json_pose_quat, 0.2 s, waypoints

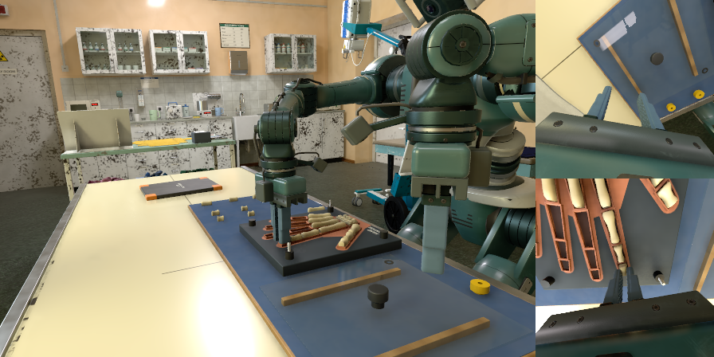R 528 55 781, 1 0 -100, -18 98 0, 9. L 488 384 869, 0 0 -100, -72 -69 0, 46. Base. Camera 783 657 1034, -35 -91 -21, -93 37 -4
{"right": {"position": [0.528, 0.055, 0.781], "rotation": [0.003, -0.090, 0.996, 0.001], "gripper": 0.009}, "left": {"position": [0.488, 0.384, 0.869], "rotation": [0.001, 0.920, -0.391, 0.003], "gripper": 0.046}, "base": [0.000, 0.000, 0.000]}

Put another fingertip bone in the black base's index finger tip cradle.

{"right": {"position": [0.528, 0.055, 0.778], "gripper": 0.008}}
